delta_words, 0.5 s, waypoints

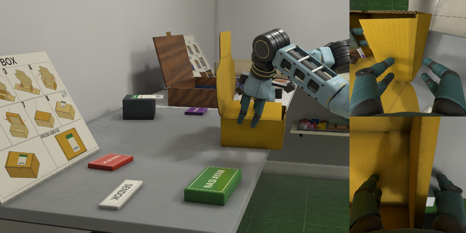R 278 324 1482, -1 100 1, 24 0 97, 112, tips 19 -66 131, 19 66 131, -19 66 131, -19 -66 131. L 198 237 1272, -14 83 54, -21 50 -84, 57, tips 18 39 131, 19 -34 131, -19 -38 131, -19 38 131. Base. Camera 1139, 0 19 98, 100 1 0

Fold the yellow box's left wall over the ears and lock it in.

R right 1 down 14 away 2 tipaway 3 tipright 1t501502501i500500500m500500500r500511504 L right 4 down 40 away 21 tipnear 12 tipleft 3 open 7t500497500i500493501m500502500r500498500 B500500500
